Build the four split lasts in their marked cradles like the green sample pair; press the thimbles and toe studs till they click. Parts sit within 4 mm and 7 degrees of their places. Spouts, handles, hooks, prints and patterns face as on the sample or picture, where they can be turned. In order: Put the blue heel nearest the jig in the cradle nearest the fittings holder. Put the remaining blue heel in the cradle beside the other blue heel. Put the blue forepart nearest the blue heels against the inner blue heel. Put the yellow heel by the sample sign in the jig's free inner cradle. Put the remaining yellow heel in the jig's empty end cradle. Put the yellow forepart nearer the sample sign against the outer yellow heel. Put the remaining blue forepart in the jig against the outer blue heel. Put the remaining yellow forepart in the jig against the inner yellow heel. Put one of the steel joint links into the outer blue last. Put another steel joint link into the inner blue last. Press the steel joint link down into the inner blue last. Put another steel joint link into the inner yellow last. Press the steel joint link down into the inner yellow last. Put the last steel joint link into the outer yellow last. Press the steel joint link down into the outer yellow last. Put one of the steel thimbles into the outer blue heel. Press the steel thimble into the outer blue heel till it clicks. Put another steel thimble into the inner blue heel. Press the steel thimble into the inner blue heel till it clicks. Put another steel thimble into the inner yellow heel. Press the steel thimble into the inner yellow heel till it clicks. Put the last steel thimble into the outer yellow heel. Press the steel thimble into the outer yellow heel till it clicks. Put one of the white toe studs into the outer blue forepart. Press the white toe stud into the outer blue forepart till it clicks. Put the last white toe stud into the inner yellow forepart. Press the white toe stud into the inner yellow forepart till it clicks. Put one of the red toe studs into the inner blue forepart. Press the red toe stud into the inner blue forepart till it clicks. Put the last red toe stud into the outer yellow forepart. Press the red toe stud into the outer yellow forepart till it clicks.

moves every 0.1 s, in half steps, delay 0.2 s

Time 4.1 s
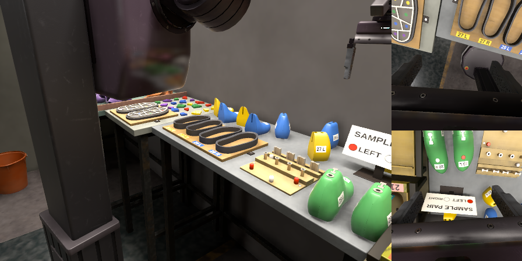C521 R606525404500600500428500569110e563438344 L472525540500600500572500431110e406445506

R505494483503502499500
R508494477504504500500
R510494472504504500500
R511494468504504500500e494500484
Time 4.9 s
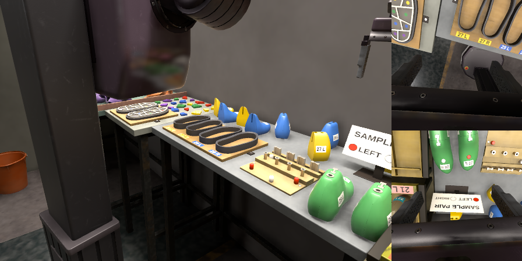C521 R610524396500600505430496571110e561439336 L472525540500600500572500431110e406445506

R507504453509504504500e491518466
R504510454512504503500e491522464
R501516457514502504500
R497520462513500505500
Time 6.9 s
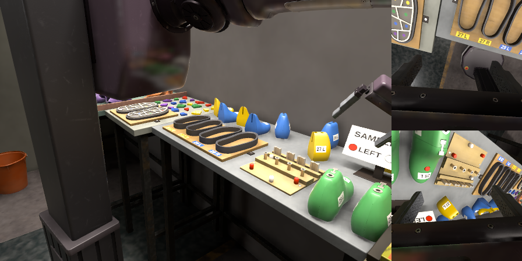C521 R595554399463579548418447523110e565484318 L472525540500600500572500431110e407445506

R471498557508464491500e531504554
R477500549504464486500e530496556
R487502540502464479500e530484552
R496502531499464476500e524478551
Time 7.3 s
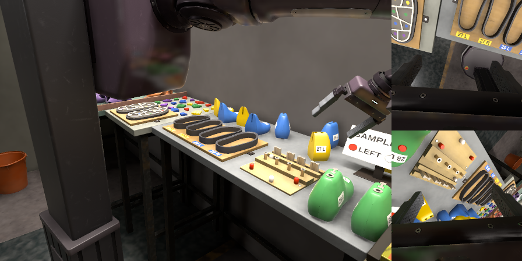C521 R589555413454577543413450496110e571486328 L472525540500600500572500431110e406445506

R504498521498466475500e523476549
R512496514496468474500e517470546
R518496508496468472500e513464540
R525492502495470472500e510466539
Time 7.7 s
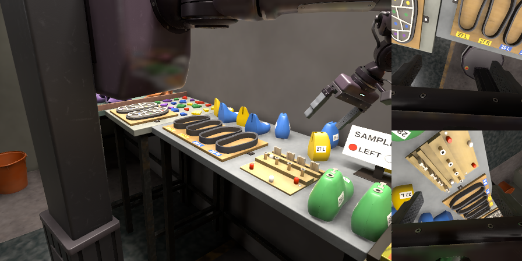C521 R588556421457585531411465472110e576482338 L472525540500600500572500431110e406445506

R529488497492472473500e508462538
R533486494491474475500e505458535
R534484491493476475500e502462531
R535480489492478477500e500466526
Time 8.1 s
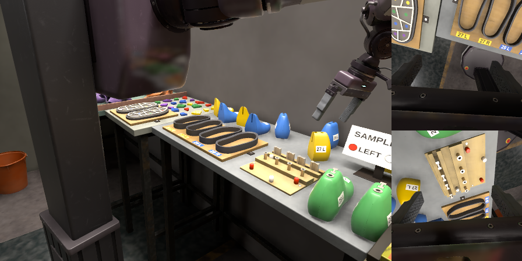C521 R594554422470594518414482452110e578474345 L472525540500600500572500431110e406445506

R534478486492482479500e499466523
R532478485492484479500e498468521
R530480486493486482500e497470518
R527480488493488486500e497474518
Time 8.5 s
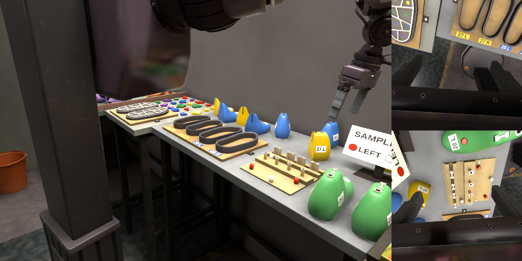C521 R602550420484598509421493439110e578466349 L472525540500600500572500431110e406445506

R523480488492490488500e497478518
R518484488494492489500e496482514
R515488491497494492500e498486510
R509490495498496495500
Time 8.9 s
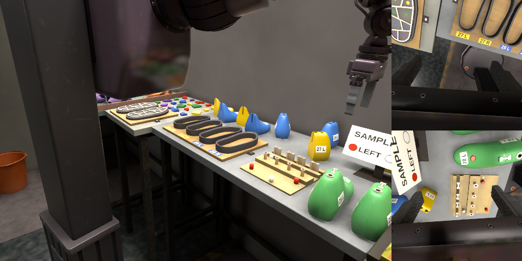C521 R608546417495600502427498432110e577460352 L472525540500600500572500431110e406445506

R502494494
hold
hold
hold
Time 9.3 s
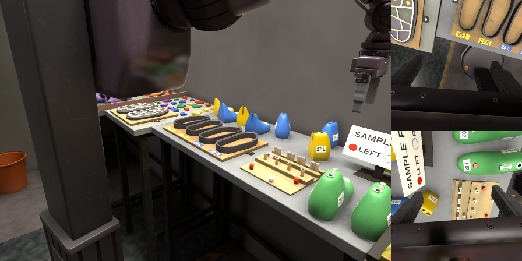C521 R611544416500600500429500430110e576458352 L472525540500600500572500431110e406445506

hold
hold
R494498498
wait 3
B501500505
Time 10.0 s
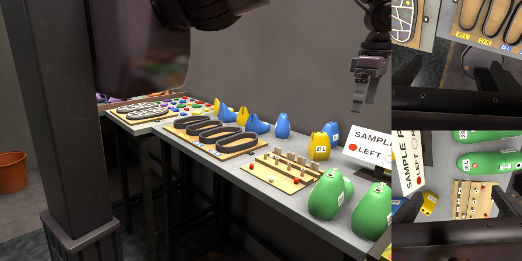C521 R610544416500600500429500430110e576458352 L472525540500600500572500431110e406445506

B503500516
B506500531
B509501545
B512501557
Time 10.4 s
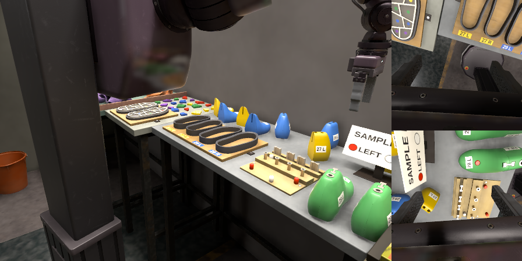C521 R610544421499600500431500428110e577458355 L468525541500600500574500433110e404445505

B514501565
B514501570
B514501571
B514501571
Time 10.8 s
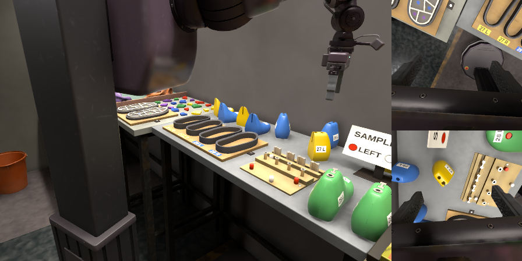C521 R606544454499600500445500416110e585458380 L444525546500600500585500448110e390445500

B514501567
B512501559
B510501549
B507501537
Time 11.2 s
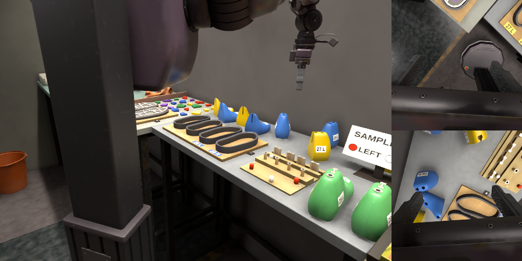C521 R593544489500600500464500407110e588458412 L415525545500600500594500467110e371445488

B505500523
hold
hold
hold
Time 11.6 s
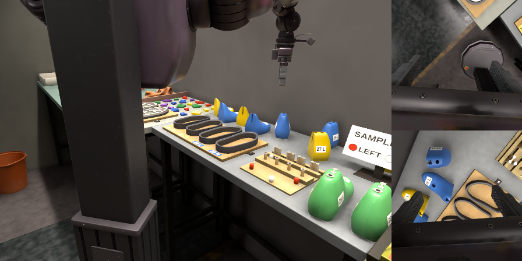C521 R584544505500600500473500404110e587458431 L402525543500600500597500476110e362445480

hold
hold
hold
hold
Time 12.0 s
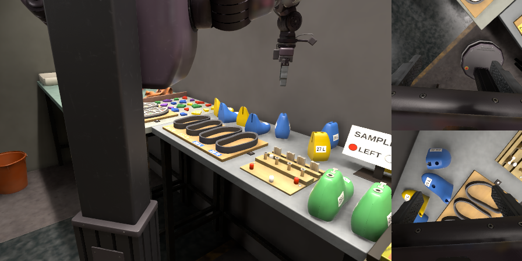C521 R585544503499600500473500404110e587458431 L403525543500600500597500476110e363445481

hold
hold
hold
R502508501
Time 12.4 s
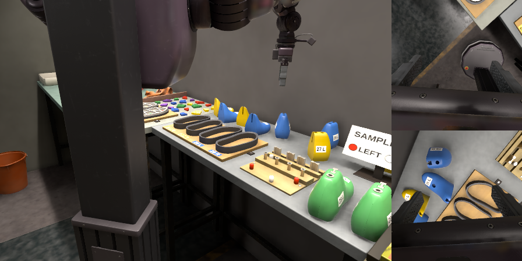C521 R585544504500600500473500404110e587458431 L403525543500600500597500476110e363445481

R507522505
R512544512
R516564518500500500473
R521578522
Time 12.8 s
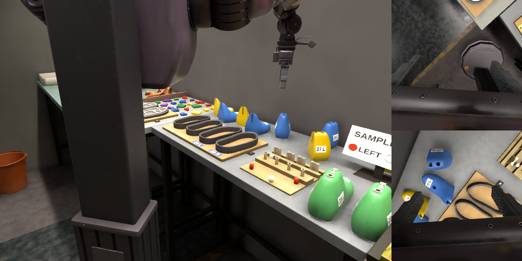C521 R586548505499600500473500404110e587459432 L403525543500600500597500476110e363445481

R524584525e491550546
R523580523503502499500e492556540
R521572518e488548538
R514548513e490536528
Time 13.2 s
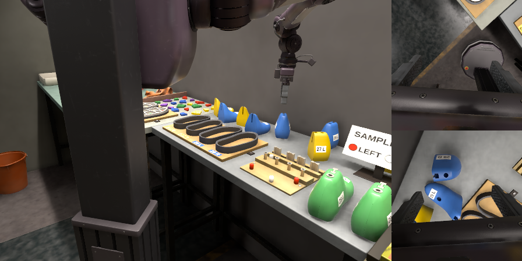C521 R591565511499600499473499404103e585467440 L403525543500600500597500476110e363445481

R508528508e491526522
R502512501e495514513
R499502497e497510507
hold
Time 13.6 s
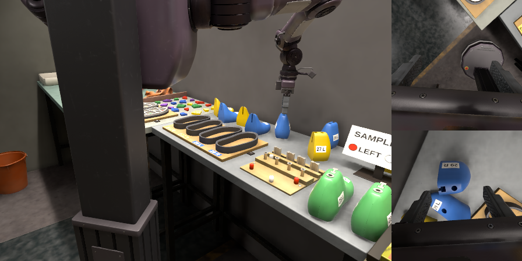C521 R594576513500600500472500404083e584475445 L403525543500600500597500476110e363445481

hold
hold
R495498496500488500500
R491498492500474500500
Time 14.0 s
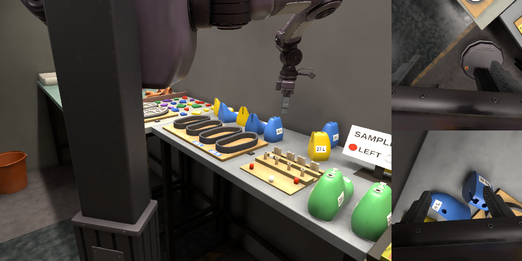C521 R594576513500600500472500404083e584476445 L403525543500600500597500476110e363445481

R484498487501452498500e501502498
R479498482501432498497e502498496
R474498480500418500500e502496494
R472496479500414500500e507502490
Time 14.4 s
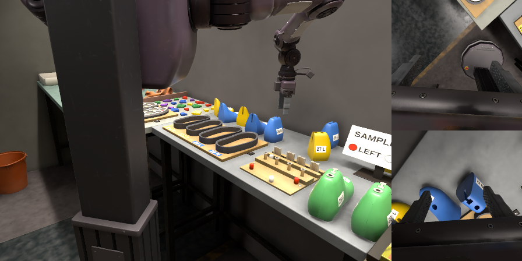C521 R591576512500600500499500400083e585475444 L403525543500600500597500476110e363445481

R475498481500424500500
R481500483500438500500
R486500487500454500500
R490496493500468500500
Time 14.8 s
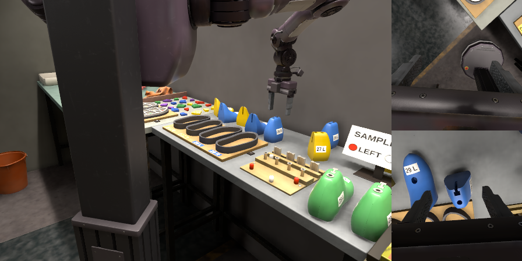C521 R586576508500600500555500417080e587474440 L403525543500600500597500476110e363444481

R493498495500484500500
hold
hold
hold
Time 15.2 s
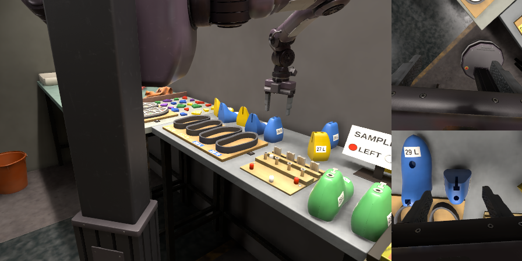C521 R584575507500600500571500430080e587474439 L403525543500600500597500476110e363444481

R495508491500508500500
R490524487498514499500
R490550487498514499500
R492570492500510500500
R496572494
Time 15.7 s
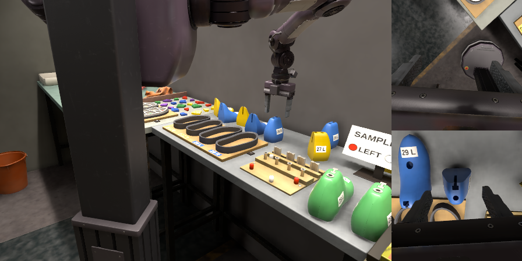C521 R583578506500600500567500426080e587475439 L403525543500600500597500476110e363444481

R497562497
R499546497
R499528497
R499512497
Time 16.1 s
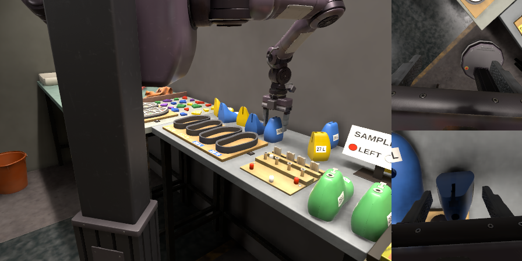C521 R582593505500600499564499423080e586482443 L403525543500600500597500476110e363444481

hold
hold
R499498497500500500460
R499498497500500500460
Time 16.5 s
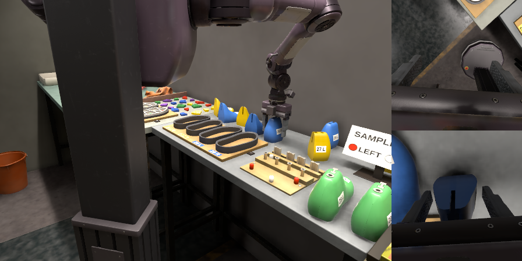C521 R582597505500600500564499423080e585484444 L403525543500600500597500476110e363444481

R499498497500500500460
R498498499500500500460
R499498497500500500460
R499498497502500501490
R499498497500500500490
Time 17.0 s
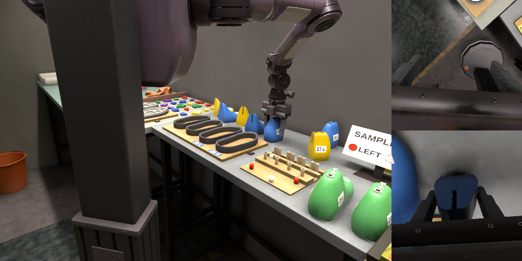C521 R582597505500600499564499423063e585484444 L403525543500600500597500476110e363444481

R499498497500500500490
hold
hold
hold
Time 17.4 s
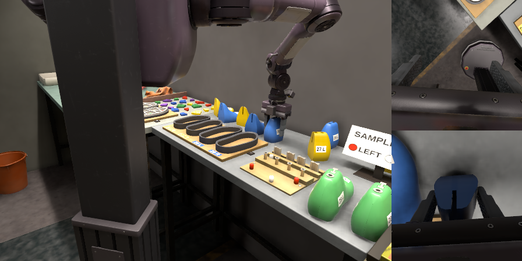C521 R582597505500600500564500423062e585484444 L403525543500600500597500476110e363444481

hold
R499486497
R495472496
R481450490
R464432478500502500500e509464478
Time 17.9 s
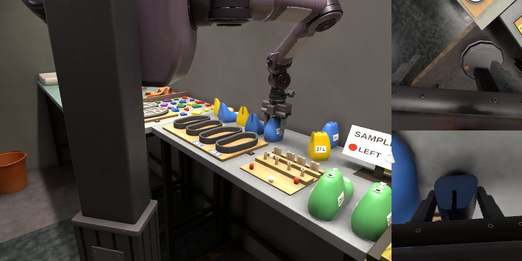C521 R582596505500600500564500423062e585484443 L403525543500600500597500476110e363444481

R446426468
R432432460500502500500
R423446456500502500500
R420456453498504499500
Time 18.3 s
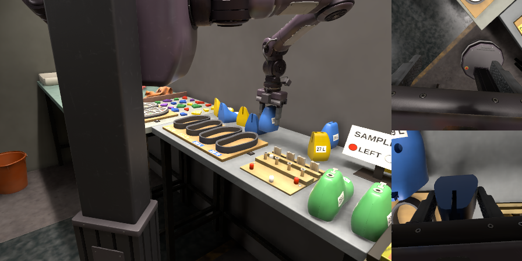C521 R573582500500600500563500422062e588477437 L403525543500600500597500476110e362444481

R416474452
R413490450499502502500
R411510449499502502500
R414524451500504500500e489506530
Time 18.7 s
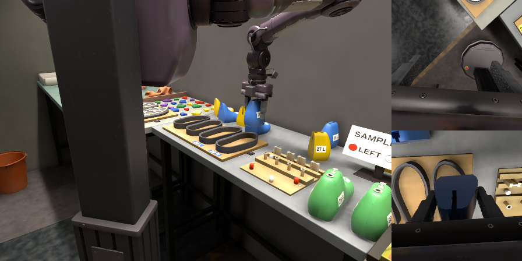C521 R555575490501600500561499421062e590475432 L403525543500600500597500476110e363444481

R423534456
R433534463500502500500
R453526472
R473514482
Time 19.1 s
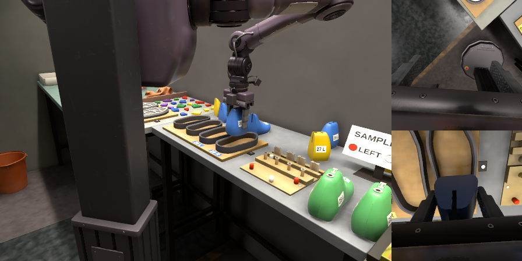C521 R538581480501600500559499420062e588477437 L403525543500600500597500476110e363444481

R489504491
hold
hold
hold
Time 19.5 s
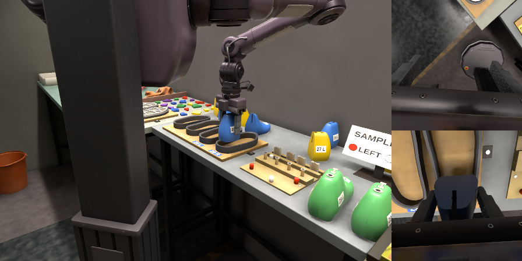C521 R532584477501600500559499419062e586480442 L403525543500600500597500476110e363444481

hold
hold
R501498498
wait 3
R501506498
R502514496499500502500
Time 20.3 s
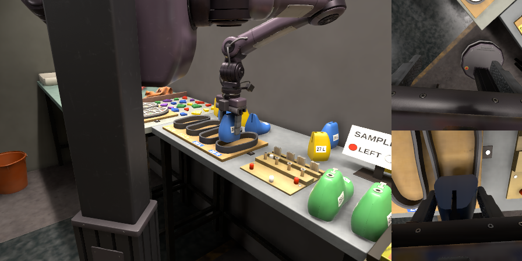C521 R532584477501600500559499419062e586480442 L403525543500600500597500476110e363444481

R502522496
R501524498
R501524498
R501524498
